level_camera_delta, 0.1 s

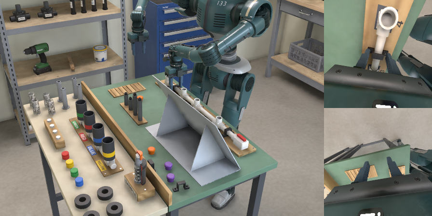R -125 846 1990, 1 100 1, 88 -1 47, 50. L 82 956 1786, 1 100 -1, 89 -1 46, 46. Base. Camera 997, 0 52 85, 100 -1 0

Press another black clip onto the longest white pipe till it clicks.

R500500500 L501485498500500500500
